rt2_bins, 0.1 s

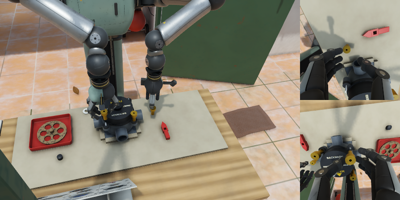R 550 -61 194, -1 0 -100, -2 -100 0, 21, tips 0 -19 145, 23 29 147, 0 20 147, -23 29 147. L 471 157 114, 0 0 -100, 95 -31 0, 37, tips 0 28 145, 23 -27 146, 0 -27 147, -23 -26 147. Base. Camera 1189 -75 930, -65 20 -73, 25 97 4

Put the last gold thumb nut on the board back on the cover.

0 128 128 128 128 128 128 242 128 128 128 128 128 128 128 128 128 128 128 128 126 130 125 127 127 145 179 128 128 128 128 128 128 128 128 128 128 128 128 128 128 128
